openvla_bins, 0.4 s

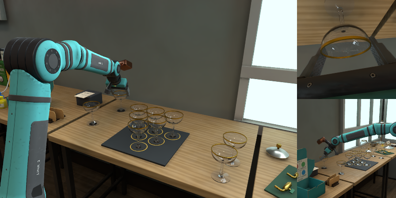R -164 -34 1352, 13 54 83, -97 -9 21, 83. Camera 540, 1 -94 -34

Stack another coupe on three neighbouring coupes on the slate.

132 109 113 127 130 129 184
